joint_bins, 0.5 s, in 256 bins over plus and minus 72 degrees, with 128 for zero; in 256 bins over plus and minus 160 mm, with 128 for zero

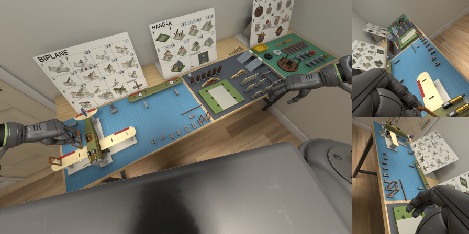R joints 72 114 -81 112 129 -66 -72, 301 -449 1045, 0 0 -100, 50 87 0, 50, tips 13 8 104, 20 70 105, 5 70 105, -8 34 55, -18 33 50. L joints 54 104 -70 131 118 -46 -53, 321 307 1006, -1 -3 -100, -41 91 -2, 0, tips 12 -32 105, 20 -43 106, 5 -46 105, -9 -35 47, -18 -35 43. Torso joints 773. Base. Head -12 62. Camera 114 -14 1425, 46 -10 -88, -22 -98 0

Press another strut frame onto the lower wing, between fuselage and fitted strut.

128 128 128 128 128 128 128 159 128 128 128 128 128 128 128 128 128 128 128 128 128 128 128 123 124 113 115 134 138 106 0 128 128 128 128 128 128 128 128 128 128 128 128 128 128 128 128 128 128 128 128 128
